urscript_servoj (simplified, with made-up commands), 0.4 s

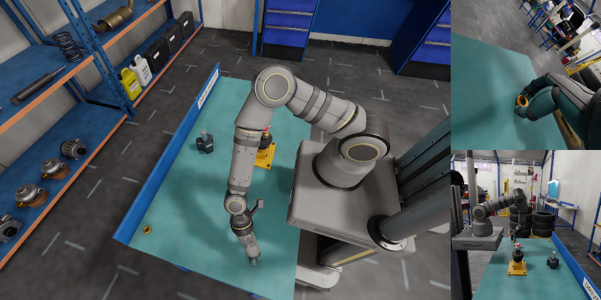R joints 3 60 40 117 6 21 -110, 254 273 12, 0 0 -100, -60 80 0, 21, tips 13 24 104, 18 57 105, 3 57 105. Torso joints 579. Base. Camera 266 417 747, 21 -55 -81, -95 -31 -4
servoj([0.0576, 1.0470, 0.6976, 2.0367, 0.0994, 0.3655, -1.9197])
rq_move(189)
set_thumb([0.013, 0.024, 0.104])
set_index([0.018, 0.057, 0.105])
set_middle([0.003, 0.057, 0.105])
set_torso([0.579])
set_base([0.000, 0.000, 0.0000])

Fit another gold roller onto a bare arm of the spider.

servoj([0.0680, 1.0182, 0.7114, 2.0544, 0.1058, 0.3750, -1.9111])
rq_move(237)
set_thumb([0.014, 0.035, 0.101])
set_index([0.017, 0.047, 0.103])
set_middle([0.003, 0.053, 0.104])
set_base([0.000, 0.000, 0.0003])
